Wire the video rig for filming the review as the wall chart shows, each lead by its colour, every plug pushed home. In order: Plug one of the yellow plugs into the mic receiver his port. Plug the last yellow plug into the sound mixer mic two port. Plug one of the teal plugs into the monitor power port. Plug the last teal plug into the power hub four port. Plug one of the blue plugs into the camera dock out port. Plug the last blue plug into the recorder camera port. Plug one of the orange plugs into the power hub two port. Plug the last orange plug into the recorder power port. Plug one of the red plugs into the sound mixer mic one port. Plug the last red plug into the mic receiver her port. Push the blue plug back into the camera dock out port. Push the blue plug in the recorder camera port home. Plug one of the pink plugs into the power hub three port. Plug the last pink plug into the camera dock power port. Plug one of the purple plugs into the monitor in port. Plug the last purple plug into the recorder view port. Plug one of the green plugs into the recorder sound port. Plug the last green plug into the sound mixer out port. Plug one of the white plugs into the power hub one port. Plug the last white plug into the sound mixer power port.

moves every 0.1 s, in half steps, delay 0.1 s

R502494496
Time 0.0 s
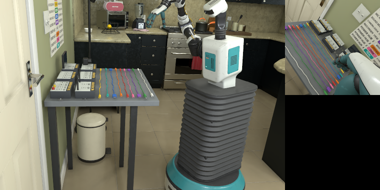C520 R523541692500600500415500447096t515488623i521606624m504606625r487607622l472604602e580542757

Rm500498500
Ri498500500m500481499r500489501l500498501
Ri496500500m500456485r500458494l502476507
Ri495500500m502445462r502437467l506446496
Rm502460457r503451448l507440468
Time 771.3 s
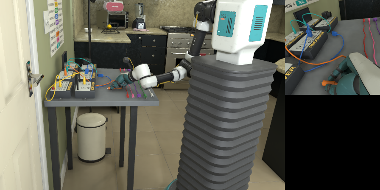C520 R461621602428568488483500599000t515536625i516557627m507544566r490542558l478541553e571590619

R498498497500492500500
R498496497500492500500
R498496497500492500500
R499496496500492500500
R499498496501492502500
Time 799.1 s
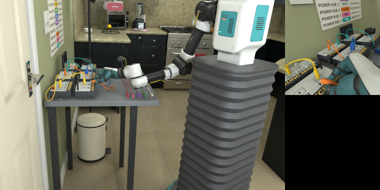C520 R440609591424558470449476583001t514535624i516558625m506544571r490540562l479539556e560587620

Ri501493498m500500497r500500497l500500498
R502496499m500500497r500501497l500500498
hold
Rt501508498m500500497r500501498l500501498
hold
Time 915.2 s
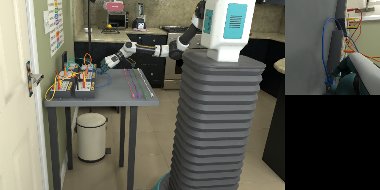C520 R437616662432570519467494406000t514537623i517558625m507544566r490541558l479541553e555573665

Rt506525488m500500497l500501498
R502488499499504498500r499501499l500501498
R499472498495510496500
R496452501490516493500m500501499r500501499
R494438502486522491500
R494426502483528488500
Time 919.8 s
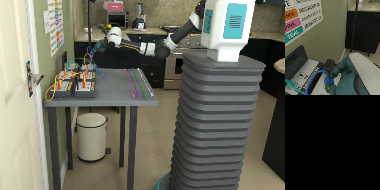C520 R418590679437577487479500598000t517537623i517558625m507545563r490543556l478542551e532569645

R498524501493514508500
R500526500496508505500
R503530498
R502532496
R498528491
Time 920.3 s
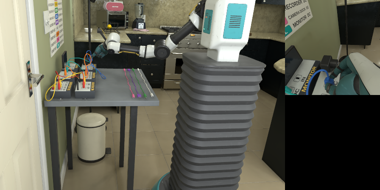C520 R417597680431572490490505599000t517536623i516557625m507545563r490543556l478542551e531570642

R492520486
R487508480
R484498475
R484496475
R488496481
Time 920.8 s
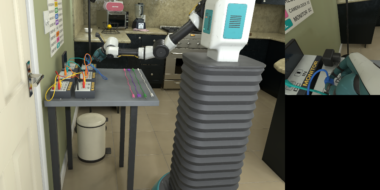C520 R414602677431572490490504599000t517536623i516557625m507545563r490543556l478542551e529569638

R494496489t502527488
hold
hold
hold
hold
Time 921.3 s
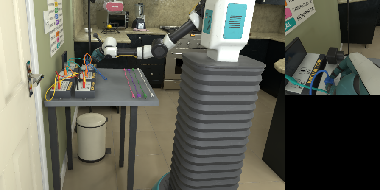C520 R412602674431572490490504599000t515537623i516558625m507545563r490543556l478542551e527567636

hold
R503494498
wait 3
R503496498
R503498498503498500500
R502500496
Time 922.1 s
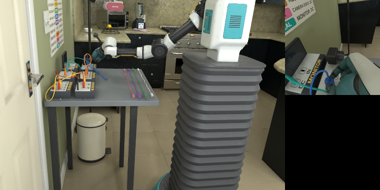C520 R412602674431572490490504599000t515537623i516558625m507545563r490543556l478542551e527567636

R502500496504496499500
R500498497
R502500499506498501500
R502500499504498502500
R503500498504496502500
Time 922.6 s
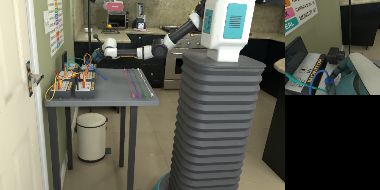C520 R412603674432572491488501599000t515537623i516558625m507545563r490543556l478542551e527567636

R503498498503496500500
R503498498504496499500
R502500496504498499500
R502500496504498499500
R502502496503498500500
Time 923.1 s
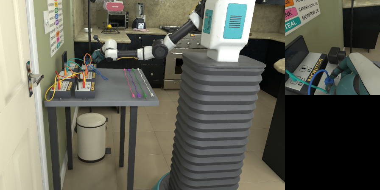C520 R412604674432573492485498599000t515537623i516558625m507545563r490543556l478542551e527568636

R502502499
R503506498
R503504498
R504504499
R506506498
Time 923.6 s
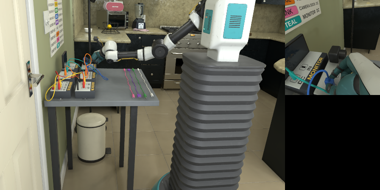C520 R412606674432573492484497599000t515537623i516558625m507545563r490543556l478542551e527568636

hold
hold
hold
Rt504533484i507466482
Rt505534482i508465480
Rt505535482
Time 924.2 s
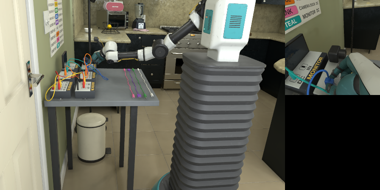C520 R412606674432572492484496599000t515537623i516558625m507545563r490543556l478542551e527568636

Ri508464479
hold
R502500499
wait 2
R504506499
R507510500
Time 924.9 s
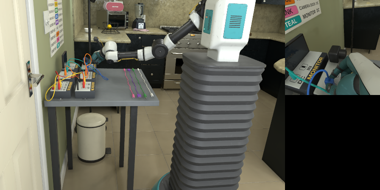C520 R412606674432573492484497599000t515537623i516557625m507545563r490543556l478542551e527568636

R509516498
R509520498
R509524498
R506526498
R506530498
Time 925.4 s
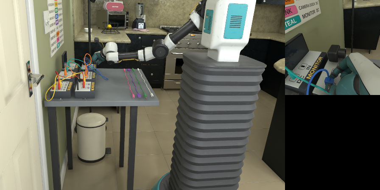C520 R412607674431572492484496599000t516537623i516558625m507545563r490543556l478542551e527568636

R506530498
R509526498
hold
hold
R509522498
R503510498
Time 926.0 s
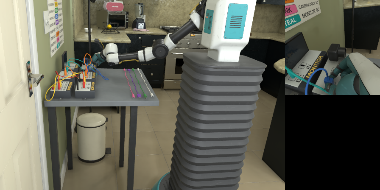C520 R412609674430571492484496599000t517537623i516558625m507545563r490543556l478542551e527568636

R499498498
R499496498
R499496498
hold
hold
Rt504532484i507467482m500500501r500500501l500500501
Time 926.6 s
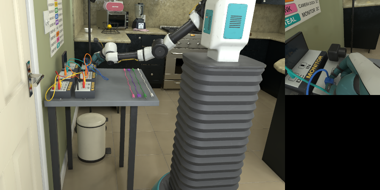C520 R412608674432573492484497599000t515537623i516558625m507545563r490543556l478542551e527567635

Rt502517494i504482492m500501503r500499504l500500503
Rt500499500i500500499m500497507r500498508l500499505
Rt499492501i498507500m500497508r500499506l501498504
Rt498491501i497508500m499499508r500500503l500499503
Rt499492500i498507500m500500502r500500502
Rt500497500i499502500m500501502r500500502l500500502
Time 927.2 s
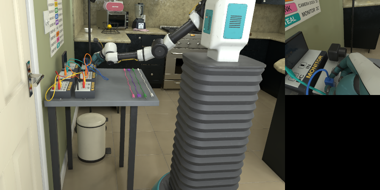C520 R412609674432573492484497599007t515531624i516563625m507543572r490541563l478540556e526567635

Rt500501500
Ri500499500r500500502
Rt500501500r500499501l501500501
R509488498
R517474500
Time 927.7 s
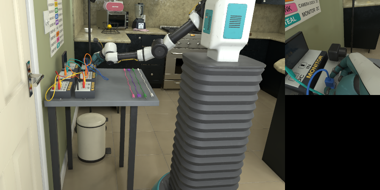C520 R412608674432573492484497599011t515529624i515566625m507543574r490541566l478540558e527567635

R524454502l500499501
R521438502
R514420499
R506408498
R508406494
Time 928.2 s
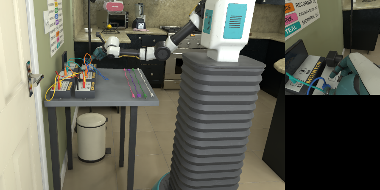C520 R415597674432573492484497599011t515529624i515565625m507543574r490540566l478539559e531571638

R519418486500504503500
R532440479500506503500
R539470475497508502500
R533488480498506501500
R517496490498504501500
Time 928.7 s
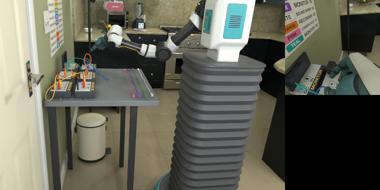C520 R420581671431572493488497599011t515529624i515565625m507543574r490540566l478539559e533573639

R505496496
hold
hold
B500500501
B500500511
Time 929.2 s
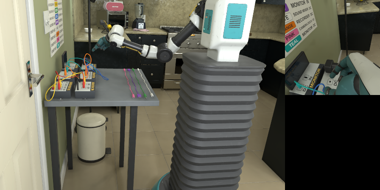C520 R422581670430571494490498599011t515529624i515565625m507543574r490540566l478539559e535574639

B501500528
B502499543
B502499547
B501499540
B501500523
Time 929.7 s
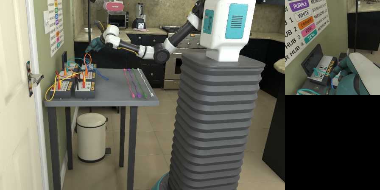C520 R413581651431571487479498598011t515529624i515565625m507543574r490540566l478539559e528574632

hold
hold
hold
hold
hold
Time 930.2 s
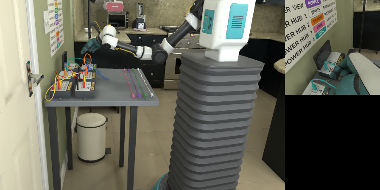C520 R410581644432571484475498597011t515529624i515565625m507543574r490540566l478539559e526574629

hold
hold
R503496498
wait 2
R526498488498506501500
R549504478497510502500
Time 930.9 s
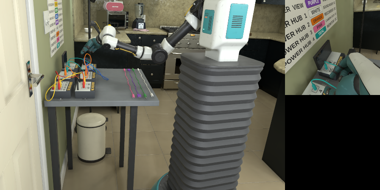C520 R410581644432571484475498597011t515529624i515565625m507543574r490540566l478539559e526574629

R562530473497512502500
R555556476498512504500
R536578485
R515580494
R504570499
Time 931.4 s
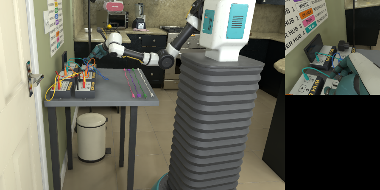C520 R421591639429569489484499599011t515529624i515565625m507543574r490540566l478539559e536581626

R502550499
R503528498
hold
hold
hold
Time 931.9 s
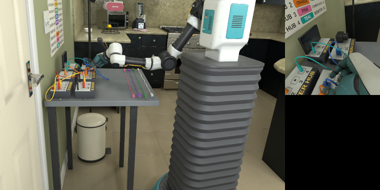C520 R421602639429569489484500599010t516529624i515565625m507543574r490540566l478539559e539583626

hold
hold
R499496498
Rt498499500
hold
Rt499499501
Rt499499501
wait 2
R499500498
R493502498t500499500
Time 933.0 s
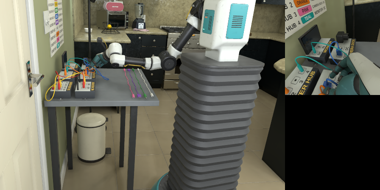C520 R421602639429569489484500599011t514529625i515565625m507543574r490540566l478539559e538583626

R490504497
R492504496
R495504496t500499499
hold
hold
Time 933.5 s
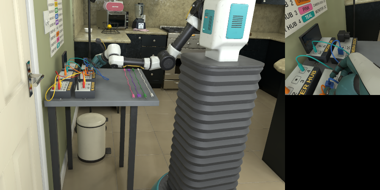C520 R419604639429570489484500599011t515529625i515565625m507543574r490540566l478539559e537582625

Rt500499500
hold
Rt500503500i500496500
hold
Rt500503500i500496500
Rt500503500i500496500
Ri501496500
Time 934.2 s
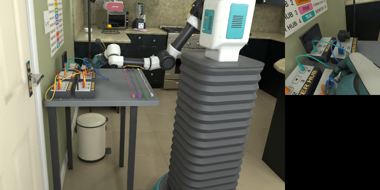C520 R419604639429570489484500599006t515532624i515562625m507543574r490540566l478539559e537582625

Rt500502500i501495500
Rt500503500i501495500
Rt500503501i500495500
Ri500501500
Rt500504500
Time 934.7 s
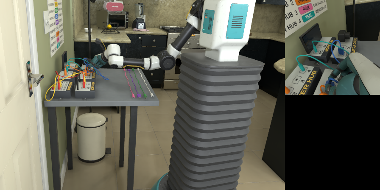C520 R419604639429569489484500599000t515535624i516556626m507543574r490540566l478539559e537582625

Rt500502499i501496499
Rt500507497i501489497m500500499r500500499l501500499
Rm500500497r500500497l501500497
Rt500508498i501490497
Rt501509497i502490496m500500497r500500497l501500497
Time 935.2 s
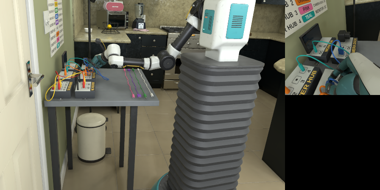C520 R419604639429569489484500599000t515537624i516555626m507544573r490540565l479539558e537582625

Rt501510497i502489496m500500497r500500497
Rm500500497l501501498
Rm500500497r500500497l500500498
hold
Rm500500497r500501497l500500498
hold
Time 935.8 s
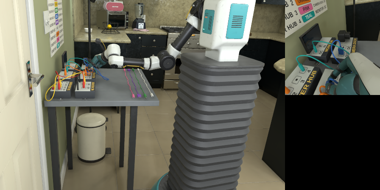C520 R419604639429569489484500599000t515537624i516554626m507544567r490540559l479539554e537582625

Rm500500497r500501498l500501498
R500500497
R497506500
R496510501t501511497i502488496m500501499r500501499l500501499
R497514502t501513496i502486495
R498514501t501516494i503484493r500502499
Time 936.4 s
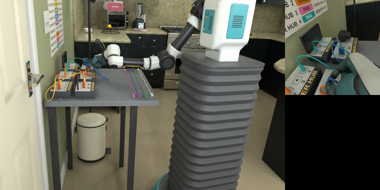C520 R418604639428569489484499599000t516537624i517554626m507545563r490541556l478541551e536582625

Rt501519493i503481492
Rt501521492i503479491
R502508499t500523491i501478489r499501500
Ri503477489
hold
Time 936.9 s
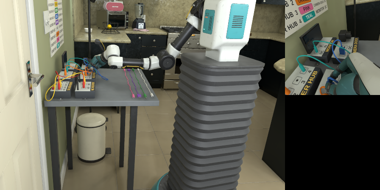C520 R418605639428569488484499599000t516538624i517553626m507545563r490543556l478541551e536581625

R504514499
R504518499
R506522501
R506524501
hold
hold
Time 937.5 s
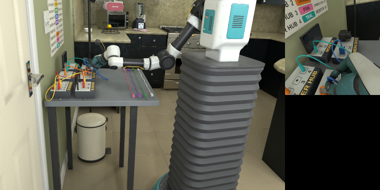C520 R418605639428568488483499599000t517538624i517553626m507545563r490543556l478541551e536582625

R503526500
R504528502
R506532501
R506534501
hold
hold
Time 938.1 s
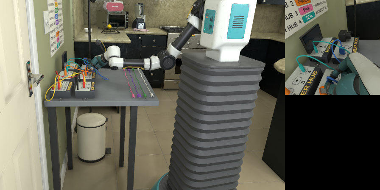C520 R418605640427567488483499599000t518537624i517553626m507545563r490543556l478541551e536582625

R503526500
R502516499
R502508499
R502502499
R503502498
hold
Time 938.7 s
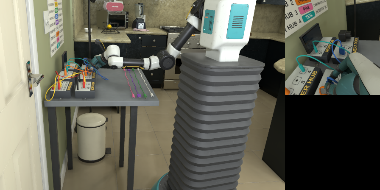C520 R418605640428569488483500599000t517537624i517553626m507545563r490543556l478541551e536582625

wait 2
Rt500515494i502485493m500500502r500499502l500499501
Rt499502498i500500498m500499507r500499503l501499503
Rt498493500i499510500m500500507r500498508l501498507
Rt498491500i499511500m500500504r500498507l501499505
Rt498491501i499511501m500500502
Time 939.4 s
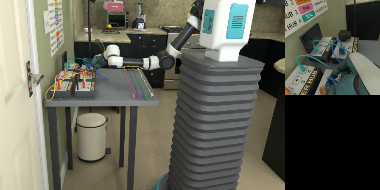C520 R418605639429569488484500599000t517536624i516556625m507544569r490542560l479540554e536581625

Rt498494500i499505500m499500502r500499503l500500502
Rt499496500i500501500
Ri500499500m500500502l500500502
hold
R503492498m500500502
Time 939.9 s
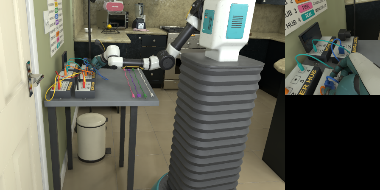C520 R418606640429570489484500599013t515527624i515565625m506544572r490540566l478539559e536582625

R513480500t500500501
R525466503m500499501
R539450505
R549442508t500502500
R556434508
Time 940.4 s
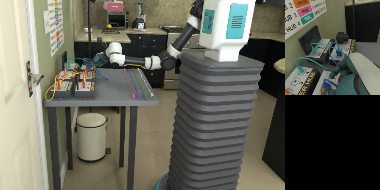C520 R422601640429569489484500599012t515527625i516565625m506543574r490540566l478539559e539583627

R555434506
R544438499500490500500
R536450491500480500500
R530474483500470500500
R532496479500464500500
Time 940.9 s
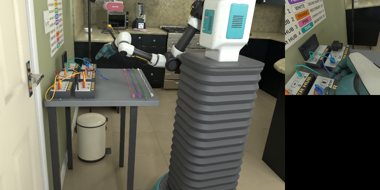C520 R433586641430569484478500597011t515529625i516565625m506543574r490540566l478539559e546585634

R533510477500460500500
R533512477500458500500
R532512476498458501500
R532512476498458501500
R532512476499458498500
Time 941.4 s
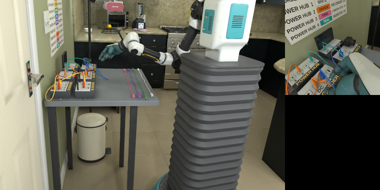C520 R441588635439569462447500585011t515529625i516565625m506543574r490540566l478539559e557585649

R529512475500458500500
R529510475500458500500
R529512475500460500500
R526508478500464500500
R523508480500470500500
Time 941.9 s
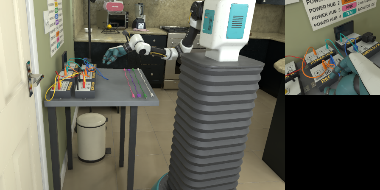C520 R449592628456569443421500561011t515529625i516565625m506543574r490540566l478539559e565578666

R518506484500476500500
R513504488500482500500
hold
R502498496500496500500
hold
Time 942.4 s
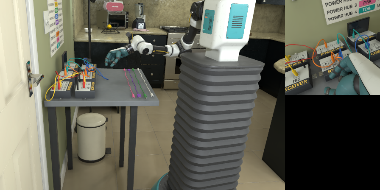C520 R454593625467569436411500546011t515529625i516565625m506543574r490540566l478539559e567572673

hold
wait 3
R498500497
hold
hold
hold
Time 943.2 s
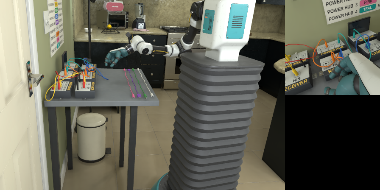C520 R453594625467569436411500545011t515529625i516565625m506543574r490540566l478539559e567573673

hold
B497506500
B493517500
B488529501
R509490488 B484538501
B481545501
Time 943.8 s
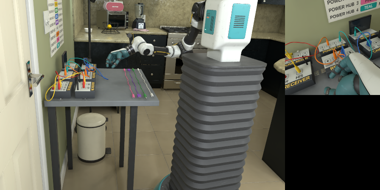C520 R457595620467569435411500545011t515529625i516565625m506543574r490540566l478539559e571573667

R505496496500500500500 B480548501
B480549501
B482544501
B485537501
B489527501
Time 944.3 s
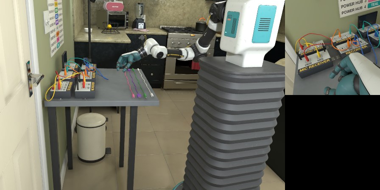C520 R475593599467569435411500545011t515529625i516565625m506543574r490540566l478539559e587572648

B493516501
hold
hold
hold
hold
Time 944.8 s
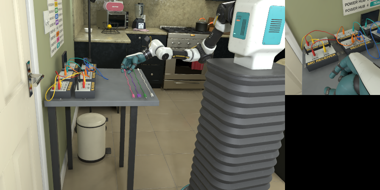C520 R480594593468569435411500545011t515529625i516565625m506543574r490540566l478539559e593572642

hold
R509496488500492500500
R513502488500484500500
R518506487500474500500
R521508482500470500500
